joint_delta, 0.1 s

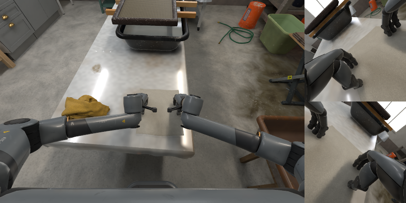R joints 24 48 -62 105 8 -58 72, 535 -139 742, 1 0 -100, 100 5 1, 47, tips 17 15 124, 26 79 125, 6 78 125, -15 79 121. L joints 39 40 -77 100 10 -60 81, 538 48 741, 0 -1 -100, -99 11 0, 47, tips 16 -15 124, 26 -78 125, 6 -78 125, -15 -79 121. Torso joints 650. Base. Head 0 55. Camera 121 0 1394, 58 0 -82, 0 -100 0

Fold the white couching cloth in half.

R504502500505519492492501t500499500i500500500m500500499r500500500 L510497500496531495483501t500500500i500500500m500500500r500500500 B500500500 E501500
